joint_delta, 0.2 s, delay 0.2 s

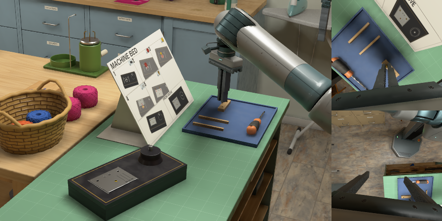R joints 150 62 -106 121 -46 108 -118, 364 -339 294, 0 0 -100, 0 100 0, 128. L joints 116 -2 -120 75 -54 71 133, 633 -87 56, 0 0 -100, 94 -35 0, 8. Torso joints 600. Base. Camera -193 1541 843, 50 -76 -42, -83 -56 3

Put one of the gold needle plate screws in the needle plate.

L544574492499525548521492 B500500500
